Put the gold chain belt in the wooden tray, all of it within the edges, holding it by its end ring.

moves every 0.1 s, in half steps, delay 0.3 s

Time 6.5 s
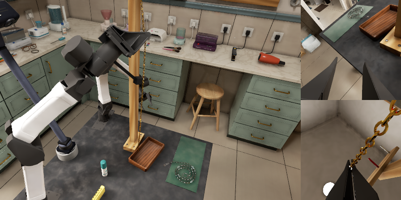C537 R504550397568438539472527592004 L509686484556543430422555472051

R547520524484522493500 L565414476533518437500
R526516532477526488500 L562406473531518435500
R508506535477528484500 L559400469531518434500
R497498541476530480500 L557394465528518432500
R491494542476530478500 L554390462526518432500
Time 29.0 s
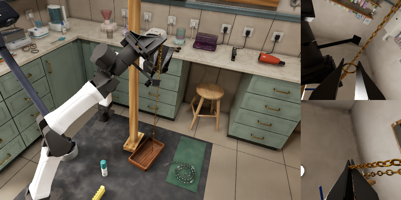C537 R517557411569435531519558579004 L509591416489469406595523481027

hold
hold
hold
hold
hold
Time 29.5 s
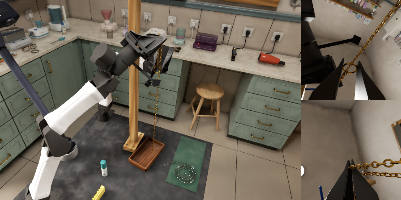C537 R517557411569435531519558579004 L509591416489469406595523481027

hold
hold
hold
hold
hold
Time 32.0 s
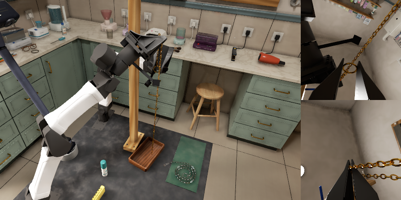C537 R517557411569435531519558579004 L509590416489469406595523481027

R469502506 L489482508500496490500
R456500504500498500500 L490484512502494489500
R436484497 L491486518504492487500
R422468486509498492500 L490488522507492484500
R416460476513498492500 L490492526509490484500
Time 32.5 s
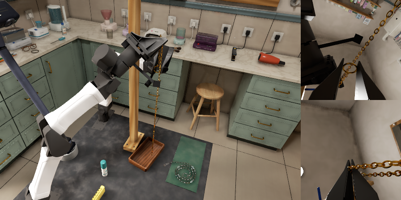C537 R518561413571438533517561578004 L509591416489469406596523482027

R418464474513498492500 L495498531511488484500
R429482478514496498500 L499502531513488483500
R444506482513492502500 L501506528514490485500
R461536487514488512500 L503508526516490485500
R474564489516482520500 L502510524516492487500
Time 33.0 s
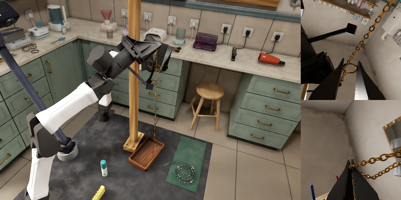C537 R511563415572440535513562578004 L510590419492472404597518487027

R482588491519476529500 L502508520516492487500
R482602491522472535500 L497502517516494485500
R482602489526470540500 L492496514515496483500
R482598489528468542500 L488490512515496481500
R481592487530468543500 L486490511515498481500
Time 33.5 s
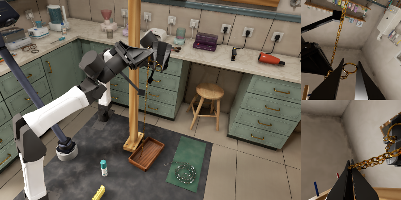C537 R507574415576447539502561579004 L512593422496479402599514493027

R484592489529468548500 L486490511515498483500
R485598495525466550500 L488492510514498485500
R486604501524466553500 L487494508514500487500
R489604504520468553500 L489498508512500488500
R489598506517470550500 L489500508512500490500
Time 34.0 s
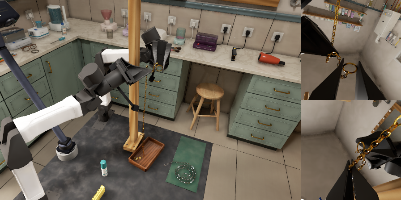C537 R506592413581461544478549584004 L512592423497486401600508496027

R487584506516472544500 L493504505511500492500
R487568504515476538530 L495506505511500494500
R484546503
R484524501509486519500
hold
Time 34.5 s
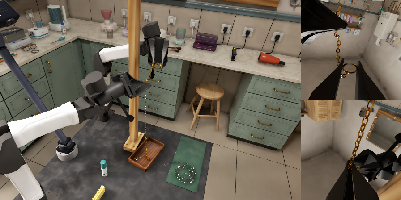C537 R507607414582477552456534583005 L510591423497492400600501497027

R485508495
R477508484
R464508470499498508500 L504506499502502500500
R442512447499500514500 L504514501506502499500
R419516425498502525500 L502530502512502498500
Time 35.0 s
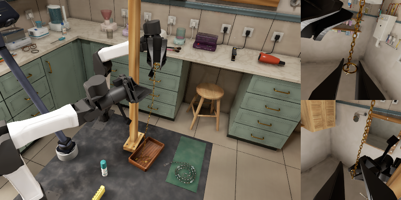C537 R505611415580481556449526582034 L510592424497494400600501497027

R404526408499504537500 L502548502516502499500
R394540397499506549500 L502566502522502498500
R394560395497508560500 L501582504527502501500
R397582401496510568500 L501596504529502503500
R402600408493512572500 L499608504531502503500
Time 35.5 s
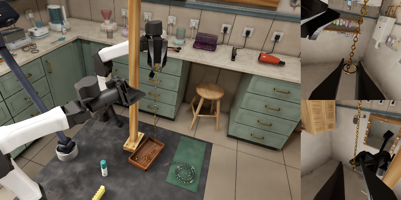C537 R496610406581486556447523582034 L510594424497498400600499497027

R406600417493514572500 L494620503531502505500
R414584426495514564500 L492630503533502504500
R424560437497514551500 L492636503533504502500
R442536449 L495644505533506500500
L497658505535510500500
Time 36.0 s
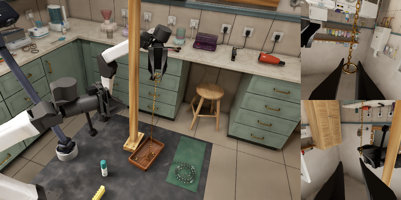C537 R480619391584513553446508584034 L511608424497512401600500496027

L497664505535512500500
L493658507534516496500
L495656507533518492500
L497656507533520492500
R496492487502504502500 L501660506533520492500
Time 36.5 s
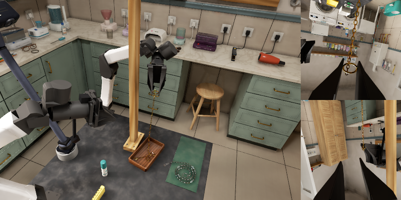C537 R473624386583525550448501586034 L511630425493528404600502493027

L503662504535518492500
L503664506533514492500
L505662505531510492500
L509658504525506489500
L514652501
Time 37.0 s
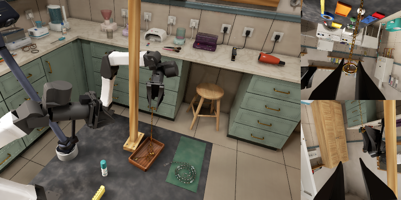C537 R473625386583526549449501586034 L510651426486541410599502485027

L516646501
L518640499507502482500
L520634498509502480500
L520632496513502479500
L522634496520502478500
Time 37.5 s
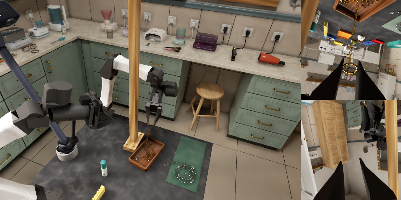C537 R473625385583526549449501586034 L508677427481551416598508483027

L520638496527502481500
L520640500531502482500
L517636503534500486500
L515618505532500488500
L513596506526498489500
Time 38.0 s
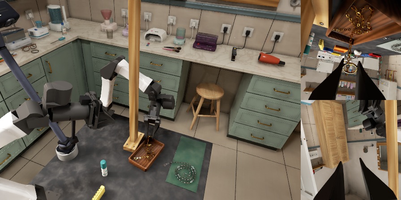C537 R473625385583526549449501586034 L509697427483558420598503482027

L513568506521498490500
hold
hold
hold
hold
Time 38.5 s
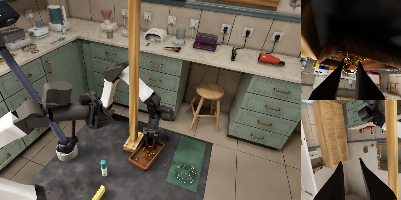C537 R473625385583526549449501586034 L510713428486569429598501481027

L496526503
L496532503504500501516
hold
hold
hold
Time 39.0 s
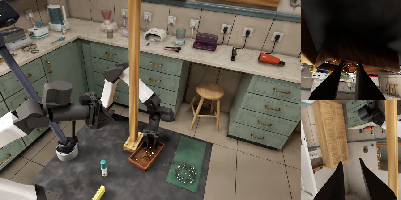C537 R473625385583526549449501586034 L511714428488570430598499482036

L494520503
L497508505
L499490508505498503500
L505462517502494502500
L513432526500488502500
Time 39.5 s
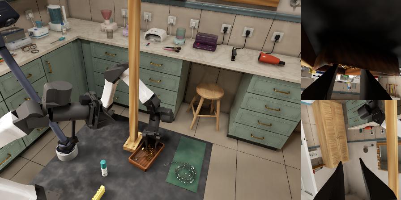C537 R473625385583526549449501586034 L511715428488571430598499482043

L521398539498478502500
L536368550491468497500
L543354559487460496500
L540356566484454499500
L530374564482454503500
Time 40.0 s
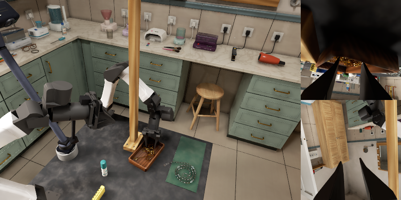C537 R473625385583526549449501586034 L513709431490571430599501487043

L520394557481456506500
L512414545483462507500
L508430531485470505500
L503446518
hold
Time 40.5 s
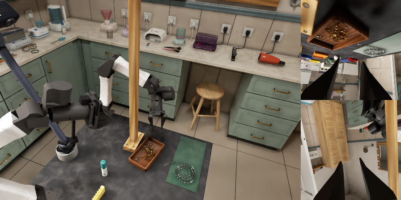C537 R473625385583526549449501586034 L520690442510566425599498511043

L501470504492492501500
hold
hold
hold
hold
